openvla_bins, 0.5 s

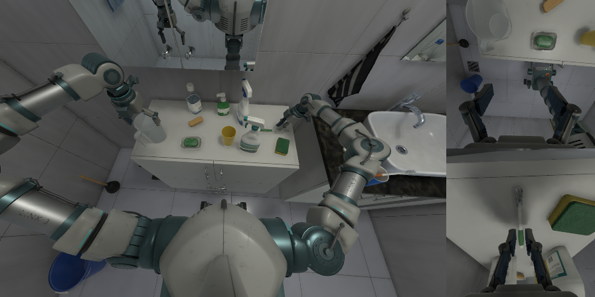R 331 -130 876, -34 41 85, -5 89 -45, 17. L -300 -96 569, 0 45 89, 100 2 -1, 96. Base. Camera 1624, 0 -45 -89

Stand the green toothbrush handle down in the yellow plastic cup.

128 131 136 127 127 126 96 128 128 128 128 128 128 255 128 128 128
